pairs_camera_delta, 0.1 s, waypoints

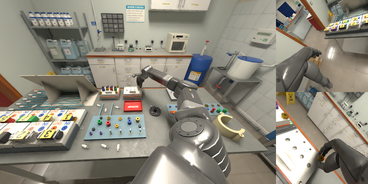R 15 -59 876, -1 79 62, -37 -58 73, 21, tips 13 28 124, 23 63 125, 6 64 124, -10 41 58, -22 40 53. L -544 300 -149, -1 78 62, 75 42 -52, 96, tips 15 12 123, 21 -106 124, 4 -106 125, -13 -107 122, -28 -104 102. Base. Head -48 38. Camera 574, 2 -78 -62

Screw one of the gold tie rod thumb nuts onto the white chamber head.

R: position x=+0 y=-1 z=+2 rotation rx=+0.3 ry=-15.8 rz=-12.5 grip=-3 thumb thumb_x=+2 thumb_y=+5 thumb_z=+0 index index_x=+1 index_y=-1 index_z=+0 middle middle_x=+0 middle_y=+1 middle_z=+1 ring ring_x=+0 ring_y=-1 ring_z=+7 little little_x=+1 little_y=-1 little_z=+6 | L: position x=-1 y=+0 z=+0 rotation rx=+0.0 ry=-0.1 rz=+0.1 | base forward=+0 left=+0 turn_left=+0.0 | head pan=+0.3 tilt=-0.1
